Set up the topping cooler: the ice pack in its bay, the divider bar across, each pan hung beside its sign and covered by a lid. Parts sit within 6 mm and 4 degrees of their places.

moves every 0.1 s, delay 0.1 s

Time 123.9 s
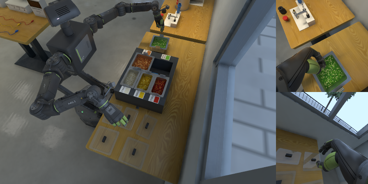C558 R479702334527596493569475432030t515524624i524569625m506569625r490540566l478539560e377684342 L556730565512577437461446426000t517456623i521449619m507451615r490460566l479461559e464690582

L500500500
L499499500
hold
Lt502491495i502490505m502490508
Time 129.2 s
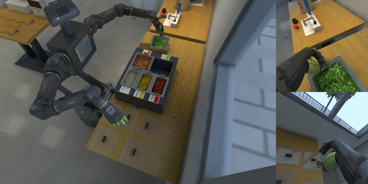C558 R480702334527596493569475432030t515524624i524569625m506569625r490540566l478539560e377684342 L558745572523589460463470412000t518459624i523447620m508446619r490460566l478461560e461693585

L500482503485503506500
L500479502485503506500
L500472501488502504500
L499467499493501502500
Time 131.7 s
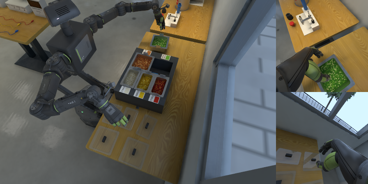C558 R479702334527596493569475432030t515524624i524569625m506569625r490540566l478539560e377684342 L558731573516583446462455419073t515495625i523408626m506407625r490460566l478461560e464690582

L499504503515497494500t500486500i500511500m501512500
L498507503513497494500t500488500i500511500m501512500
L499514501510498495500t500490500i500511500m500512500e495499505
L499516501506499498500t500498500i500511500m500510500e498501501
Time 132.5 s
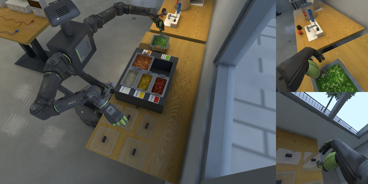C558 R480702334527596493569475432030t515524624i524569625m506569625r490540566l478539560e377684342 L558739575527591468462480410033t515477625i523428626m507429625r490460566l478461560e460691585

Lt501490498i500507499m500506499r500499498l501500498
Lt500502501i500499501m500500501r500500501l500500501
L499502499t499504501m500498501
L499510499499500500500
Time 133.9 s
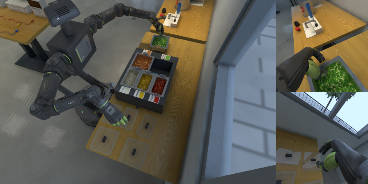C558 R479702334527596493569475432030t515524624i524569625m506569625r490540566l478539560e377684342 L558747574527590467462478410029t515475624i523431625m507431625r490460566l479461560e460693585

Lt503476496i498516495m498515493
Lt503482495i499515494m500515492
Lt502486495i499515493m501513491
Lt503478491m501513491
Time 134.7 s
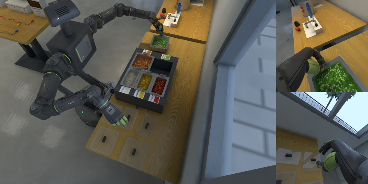C558 R479702334527596493569475432030t515524624i524569625m506569625r490540566l478539560e377684342 L558747574527590467462478410000t518458624i522446621m507446619r490460566l479461560e460693585

hold
L500494501496501502500
L500490503491501504500
L500486503487502505500
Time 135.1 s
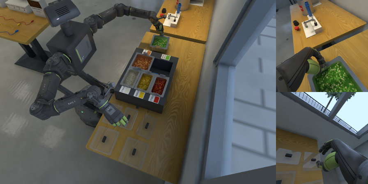C558 R479702334527596493569475432030t515524624i524569625m506569625r490540566l478539560e377684342 L558747574524590463462474411000t518459624i522447621m508446619r490460566l479461560e461693585

L500484503486503505500
L500482502485503506500
L500480502484503506500
L500473501488502504500
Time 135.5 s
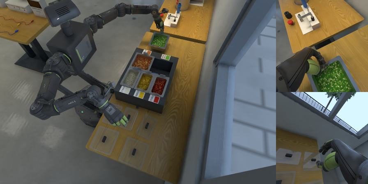C558 R480702334527596493569475432030t515524624i524569625m506569625r490540566l478539560e377684342 L558741575515582445462453420000t517461624i522447621m509445618r490460566l479461560e463692583

L499467500493501502500
L498473499
L498485499
hold
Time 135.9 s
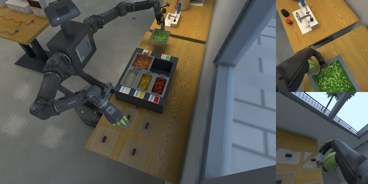C558 R479702334527596493569475432030t515524624i524569625m506569625r490540566l478539560e377684342 L558730575512578438462446425000t517461625i522447621m509445618r490460566l479461560e466689580

hold
L498497500498500500500
L498497500
hold
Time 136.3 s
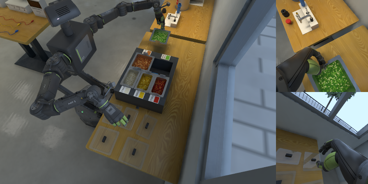C558 R480702334527596493569475432030t515524624i524569625m506569625r490540566l478539560e377684342 L558730575512577438462446425001t517462625i522447621m509445618r490460566l479461560e466689580

L498495499
L498483499
L498469498498500501500
L498458493
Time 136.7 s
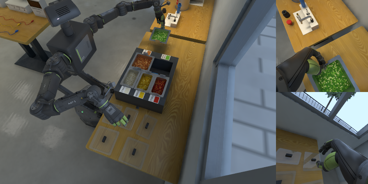C558 R480702335527596493569475432030t515524624i524569625m506569625r490540566l478539560e377684342 L558726575512577438462446425001t517462625i522447621m509445618r490460566l479461560e466688580

L498455485e505482492
L498462471e503485494
L497473458498500500500e504493495
L497484451497500501500e504497494
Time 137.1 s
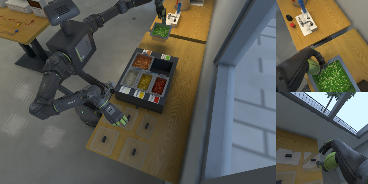C558 R479702334527596493569475432030t515524624i524569625m506569625r490540566l478539560e376683342 L558710566512577437462445425001t517462625i522447621m509445618r490460566l479461560e468682577

L497489449
L497490448
L497493448498500501500
L497492448497500500500
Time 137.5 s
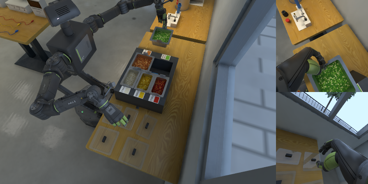C558 R480702334527596493569475432030t515524624i524569625m506569625r490540566l478539560e377684342 L557707544512576436463444426001t517462625i522447621m509445618r490460566l479461560e471681575

L497492449497501500500
L496491449497501501500
L497491449497500501500e514494478
L497491449e513493477
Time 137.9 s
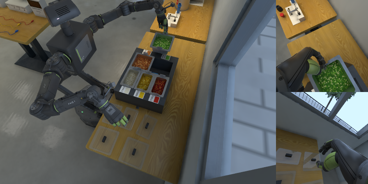C558 R480702334527596493569475432030t515524624i524569625m506569625r490540566l478539560e377684342 L556704522511575435463442427001t517462625i522447621m509445618r490460566l479461560e476681568

L497492448497500500500e512494476
L497492449
L497492449497500501500
L497492450
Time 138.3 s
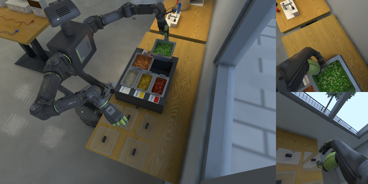C558 R479702334527596493569475432030t515524624i524569625m506569625r490540566l478539560e377685342 L556702499511574433463441428001t517462625i522447621m509445618r490460566l479461560e481678557

L497494452497500500500
L497504463
L498514477
L499513491
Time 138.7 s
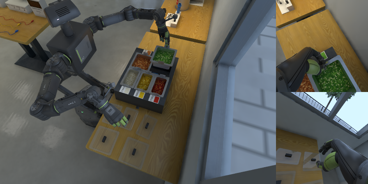C558 R479702334527596493569475432030t515524624i524569625m506569625r490540566l478539560e377684342 L555703481511573432463440429000t517462625i522447621m509445618r490460566l479461560e486677545

L499505499
hold
hold
hold
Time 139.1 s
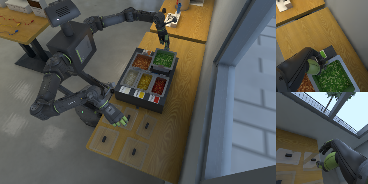C558 R479702334527596493569475432030t515524624i524569625m506569625r490540566l478539560e377685342 L555706479511573432463440429001t517462625i522447621m509445618r490460566l479461560e486679543

L499498501
hold
hold
L499498502
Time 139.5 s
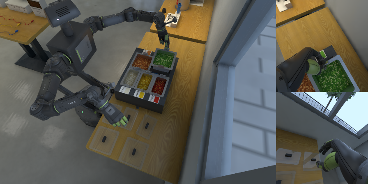C558 R479702334527596493569475432030t515524624i524569625m506569625r490540566l478539560e377685342 L555706479511573432463440429001t517462625i522447621m509445618r490460566l479461560e486679543

hold
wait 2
L499507504496502502500
L500516505494503503500
L500523505
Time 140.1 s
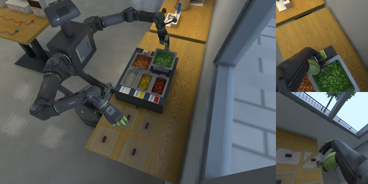C558 R479702334527596493569475432030t515524624i524569625m506569625r490540566l478539560e377685342 L555707479510572431463438431001t517462625i522447621m508445618r490460566l479461560e486680544

L500524503e499509507
L499523501e499509505
L498519501
L498512501
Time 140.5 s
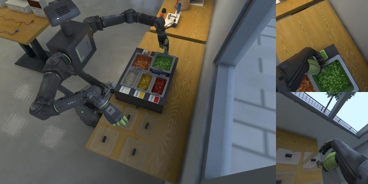C558 R480702334527596493569475432030t515524624i524569625m506569625r490540566l478539560e376684342 L555718480508570429463436433001t517463625i522447621m508445618r490460566l479461560e486685547

L499502501
hold
hold
hold
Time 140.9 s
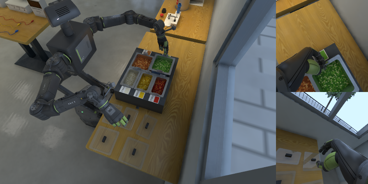C558 R479702334527596493569475432030t515524624i524569625m506569625r490540566l478539560e376684342 L555722480508570429463436433001t517463625i522447621m508445618r490460566l479461560e486687548

L499503501496500500500
L499509501494500501500
L499513501495500501500
L499513501
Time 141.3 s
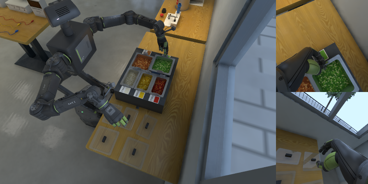C558 R479702334527596493569475432030t515524624i524569625m506569625r490540566l478539560e377684342 L555724480507568427463434435001t517463625i522447621m508445618r490460566l479461560e485689549

L499511500
L498510499
L498506499
hold
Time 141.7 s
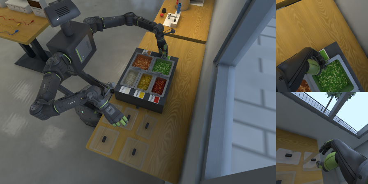C558 R479702334527596493569475432030t515524624i524569625m506569625r490540566l478539560e377684342 L555730480507567426463433436001t517463625i522447621m508445618r490460566l479461560e485692550

L499499501
hold
L499499501
hold
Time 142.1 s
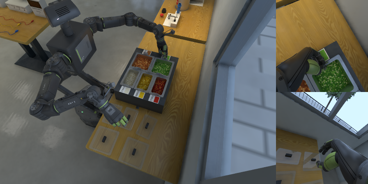C558 R479702334527596493569475432030t515524624i524569625m506569625r490540566l478539560e377684342 L555730480507567426463433436001t517463625i522447621m508446617r490460566l479461560e485692550

L499500501500500500500t503473488i499509496m498509496
Lt501491497i500503499m499503499
Lt500501500i500499500m500499500
L499499500t500503500i500496501m501497501
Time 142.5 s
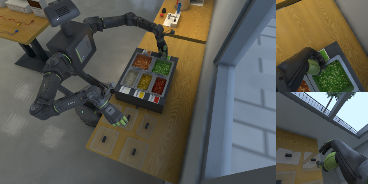C558 R479702334527596493569475432030t515524624i524569625m506569625r490540566l478539560e377684342 L555731480508568427463434435002t517464625i522448620m508446617r490460566l479461560e485692549

L499497501t500504500i500494501m501494501
L499491501499500500500t499514499i501483503m502487504
L499484501t499511499i501483504m500489505
L499478501t499507499i501490503m498494505
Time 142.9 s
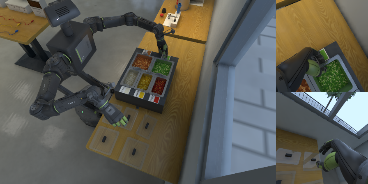C558 R479702334527596493569475432030t515524624i524569625m506569625r490540566l478539560e377684342 L555728479507567426463433436020t516472625i523438622m510436620r490460566l479461560e485692549

L499475501t499501500m498498504
L499483500m499499502
L499493500m498498501
Li500500501
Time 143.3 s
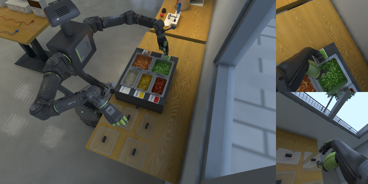C558 R479702334527596493569475432030t515524624i524569625m506569625r490540566l478539560e377684342 L555721479507567426463433436030t515476625i523431625m508432625r490460566l479461560e485689549

hold
R499500502m500501500 L499499502500501500500
R500510508502497500500 L499497506503504498500
R501521514505493501500 L498494512506507495500
R502532520507490502500 L497491516509509493500e496492510
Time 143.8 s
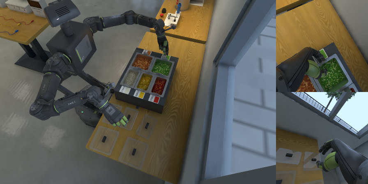C558 R480704335527596494570476432031t515524624i524569625m506570625r490540566l478539560e376685342 L555720480506568427460434436030t515476625i523431626m506431625r490460566l479461560e485688549

R502538524509489502500 L497490520510511491500e495489514
R502541526509488502500 L497489520511513491500e494491514
R503540527509488502500 L497488520511513491500e495494512
R503544528510487502500 L496490520511512491500e494497513
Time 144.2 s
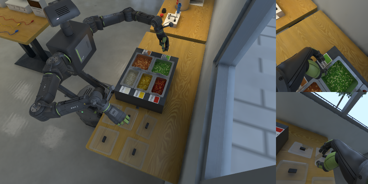C558 R481719345524597510580486442031t515524624i524569625m506570625r490540566l478539560e374688342 L554717488504577436443449435030t515476625i523431626m506431625r490460566l479461560e483684555

R504542527510487502500 L496489520511512491500e493495514
R504541526509488502500 L496489520511513491500
R503540525508489502500e508508501 L497489520511513491500
R502537519507492501500 L496490520511512491500
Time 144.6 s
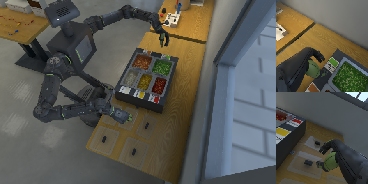C558 R483738357517595527590496457031t515524624i524569625m506570625r490540566l478539560e377694342 L552713497504586449426469441030t515476625i523431626m506431625r490460566l479461560e480683561

R501531511504495500500 L496490520511512491500
R499520505502497500500 L496490520511513491500
R499507502 L496489520511513491500
L495489520510512491500
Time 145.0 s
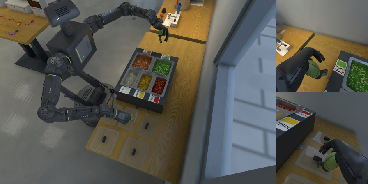C558 R484751363514593535594499465031t515524624i524569625m506570625r490540566l478539560e379697342 L551710505508592462414487451030t515476625i523431626m506431625r490460566l479461560e475681568

L495490520511512491500
R499499500 L495490519511513491500
L496490519511513491500
L496490519510512492500
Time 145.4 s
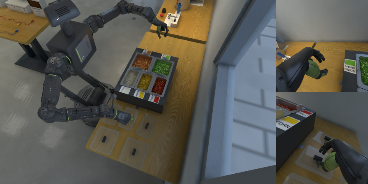C558 R483752363514593535594499465031t515524624i524569625m506570625r490540566l478539560e379697342 L550706515515596477405508470030t515476625i523431626m506431625r490460566l479461560e470682575

L496491518510511492500
L496493514508509494500
L497495510505506496500
L498497505502503497500
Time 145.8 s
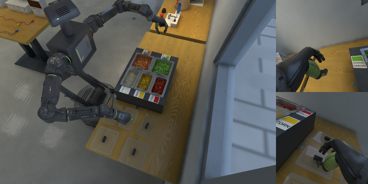C558 R483752363514593535594499465031t515524624i524569625m506570625r490540566l478539560e379697342 L549702523523596487403522488030t515476625i523431626m506431625r490460566l479461560e464682581

L499498502501501499500
L499499500
hold
hold
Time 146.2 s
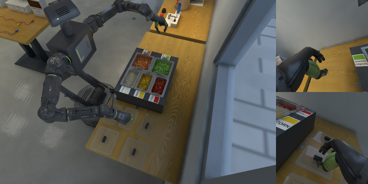C558 R483752363514593535594499465031t515524624i524569625m506570625r490540566l478539560e379697342 L549702524525596489403524491030t515476625i523431626m506431625r490460566l479461560e463683583

hold
R502507503501501499500
R504515504
R503517503501501499500
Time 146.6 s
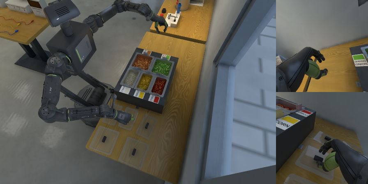C558 R484754364514592536594499465031t515524624i524569625m506570625r490540566l478539560e380698343 L549702524525596489403524491030t515476625i523431626m506431625r490460566l479461560e463683583

R501513501
R499508501
R499503500
hold
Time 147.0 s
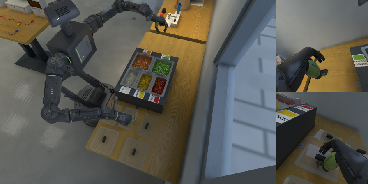C558 R485759364516592536593498464031t515524624i524569625m506570625r490540566l478539560e381700343 L549702524525596489403524491030t515476625i523431626m506431625r490460566l479461560e463683582

hold
Rt500506500i500494500m500494500
Rt500512500i500488500m500488500
Rm500488500
Rt500503499i499499499m500499499
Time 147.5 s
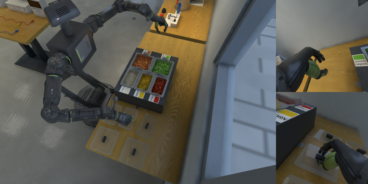C558 R485759364516592536593498464017t515530625i524562626m506562625r490540566l478539560e381700343 L549702524525596489403524491030t515476625i523431626m506431625r490460566l479461560e463683583

Rt500506497i499500498m500501498r500500498l500500498
Rt501509496i499499498m500500498r500500497l501500497
Rt500505498i499498499m500499499
Rt500503500i499496500m500497500r500500497l501501497
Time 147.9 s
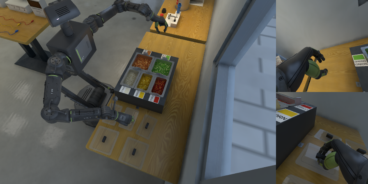C558 R485760364515592536593499464013t515534623i524562624m506562624r490540564l479539557e381700343 L549702524525596489403524491030t515476625i523431626m506431625r490460566l479461560e463683582

Rt500504499i499495499m500496499r500500497
Rt501507499l500500498
Rt501508498r500500497l500500498
R499497500t501509498i500496499m500496499l500500498
R499489500i500495499r500501497l500501498
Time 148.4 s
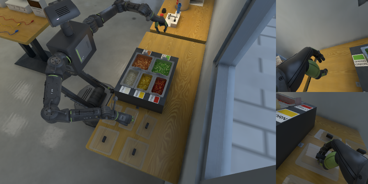C558 R485759364515592536593498464012t515534624i523561625m506561624r490540560l479540555e381700343 L549702524525596489403524491030t515476625i523431626m506431625r490460566l479461560e463683582

R499479500l500501498
R499472501i499494499m499494498r500501498l500501498
R500472501t501510497
R500480500t501512496i499494498m499493497r499501499l500501499
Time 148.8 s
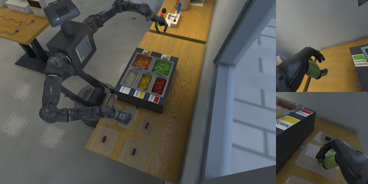C558 R485752364516592536593498464012t515534624i524560625m506561625r490541558l478541552e380698343 L549702524525596489403524491030t515476625i523431626m506431625r490460566l479461560e463683583

R500489500t502514496i499493498m500493497r499501499
R499496500t502515495i499492497
Rr500501499
Rm500492496
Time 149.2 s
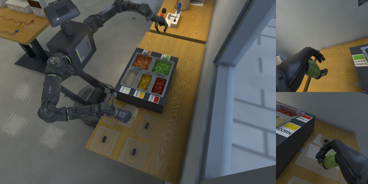C558 R485747364515592536593498464011t515534624i524560625m506560625r490542556l478542551e380697342 L549702524525596489403524491030t515476625i523431626m506431625r490460566l479461560e463683583

hold
R499496500
R499485500
R499471500
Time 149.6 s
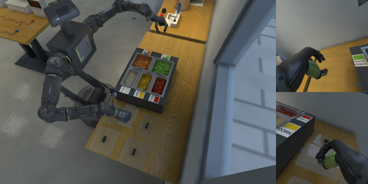C558 R485747364515592536593498464011t515534624i524560625m507560624r490543556l478542551e380697342 L549702524525596489403524491030t515476625i523431626m506431625r490460566l479461560e463683583

R500459501e501486499
R501452503
R505452511
R510457521
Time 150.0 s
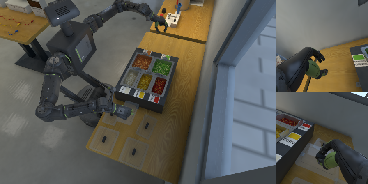C558 R485731364516592536593498464011t515534624i524560625m507560624r490543556l478542551e380692342 L549702524525596489403524491030t515476625i523431626m506431625r490460566l479461560e463682583

R516469533
R520481541
R522489546e536494508
R522492547499501499500e537494511
